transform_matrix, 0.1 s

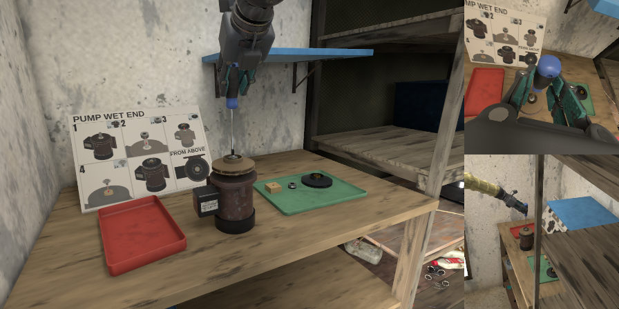R 846 0 355, 74 -27 -61, -35 -94 0, 32. Camera 392 316 365, 79 -54 -30, -57 -82 -3
matrix: 0.575 -0.347 0.740 0.846 -0.215 -0.938 -0.273 0.000 0.789 -0.003 -0.614 0.355; gripper: 0.032

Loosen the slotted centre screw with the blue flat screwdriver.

matrix: 0.574 -0.355 0.738 0.846 -0.213 -0.935 -0.284 0.000 0.791 0.006 -0.612 0.352; gripper: 0.000
